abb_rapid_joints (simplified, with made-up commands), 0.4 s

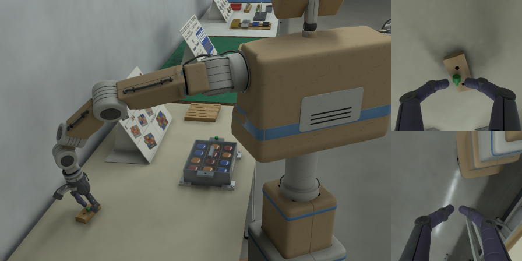R joints 89 54 -122 128 -63 -20 82, 249 -321 96, 0 1 -100, 21 98 1, 8, tips 0 -13 146, 0 12 146. L joints 64 76 -122 52 -31 37 -66, 225 662 30, 10 -18 -98, 86 51 0, 26, tips 0 22 130, 0 -21 131. Torso joints 596. Base. Camera -1034 675 933, 85 -27 -46, -32 -95 -4
T_ROB_R: MoveAbsJ [89.3,53.7,-122.2,128.4,-62.8,-20.3,82.1], v10, fine, tool0;
T_ROB_R: g_MoveTo 8.3;
T_ROB_R: Set_thumb [0.0,-13.0,146.3];
T_ROB_R: Set_index [0.0,11.8,146.4];
T_ROB_L: MoveAbsJ [63.8,76.4,-121.6,51.6,-31.2,37.1,-66.2], v10, fine, tool0;
T_ROB_L: g_MoveTo 26.2;
T_ROB_L: Set_thumb [0.0,21.8,130.4];
T_ROB_L: Set_index [0.0,-21.0,130.5];
Set_torso [596.2];
Set_base [0.0,0.0,0.0];

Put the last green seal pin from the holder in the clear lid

T_ROB_R: g_MoveTo 8.5;
T_ROB_R: Set_index [0.0,11.6,146.5];
T_ROB_L: MoveAbsJ [59.9,74.6,-120.7,49.2,-27.8,38.2,-63.6], v40, fine, tool0;
T_ROB_L: Set_thumb [0.0,21.3,130.6];
T_ROB_L: Set_index [0.0,-20.4,130.2];
Set_base [0.2,0.2,0.0];
